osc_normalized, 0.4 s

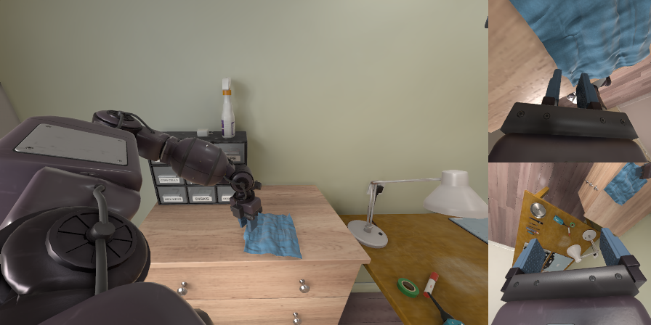R 460 14 566, 0 0 -100, 0 100 0, 94. L 448 408 65, 6 -13 -99, 15 -98 14, 28. Camera 129 69 498, 61 69 -40, 75 -66 0

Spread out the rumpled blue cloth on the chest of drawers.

[0.000, 0.000, 0.000, 0.000, 0.000, 0.000, -1.00, 0.112, 0.057, 0.006, 0.130, 0.035, -0.437, 0.40]
